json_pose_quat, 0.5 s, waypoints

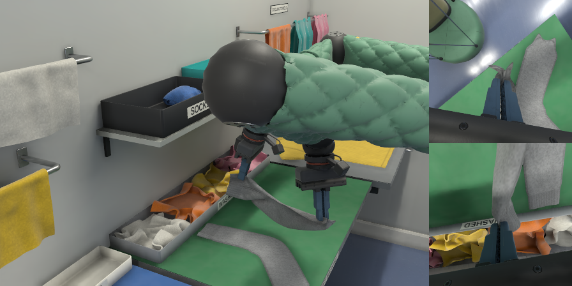R 715 63 144, 26 -1 -96, -5 100 -2, 2. L 440 189 146, -16 12 -98, 79 62 -5, 4. Base. Camera 205 1149 684, 46 -82 -34, -88 -48 -1
{"right": {"position": [0.715, 0.063, 0.144], "rotation": [0.133, -0.026, 0.991, -0.006], "gripper": 0.002}, "left": {"position": [0.440, 0.189, 0.146], "rotation": [0.097, -0.437, -0.894, -0.020], "gripper": 0.004}, "base": [0.000, 0.000, 0.000]}

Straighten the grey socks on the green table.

{"right": {"position": [0.739, 0.163, 0.066], "rotation": [0.134, -0.026, 0.991, -0.004], "gripper": 0.003}, "left": {"position": [0.461, 0.294, 0.067], "rotation": [-0.044, -0.440, -0.897, 0.026]}, "base": [0.000, 0.000, 0.001]}
